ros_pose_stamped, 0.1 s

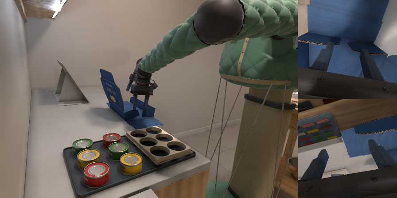R 641 -447 934, 43 14 -89, -23 97 4, 80. L 664 -83 919, 9 2 -100, 97 21 9, 53. Base. Camera 904 800 1204, -30 -92 -25, -95 30 5
right_pose: {position: {x: 0.6412, y: -0.4466, z: 0.9339}, orientation: {x: -0.110, y: 0.966, z: 0.047, w: 0.228}}
right_gripper: {position: 0.0800}
left_pose: {position: {x: 0.6638, y: -0.0827, z: 0.9187}, orientation: {x: 0.627, y: 0.778, z: 0.038, w: 0.028}}
left_gripper: {position: 0.0526}
base: {forward: 0.0000, left: 0.0000, turn_left: 0.000}

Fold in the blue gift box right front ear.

right_pose: {position: {x: 0.6276, y: -0.4588, z: 0.9065}, orientation: {x: -0.110, y: 0.964, z: 0.050, w: 0.236}}
left_pose: {position: {x: 0.6611, y: -0.0824, z: 0.9105}, orientation: {x: 0.625, y: 0.779, z: 0.034, w: 0.026}}
left_gripper: {position: 0.0548}
base: {forward: -0.0001, left: 0.0000, turn_left: 0.000}
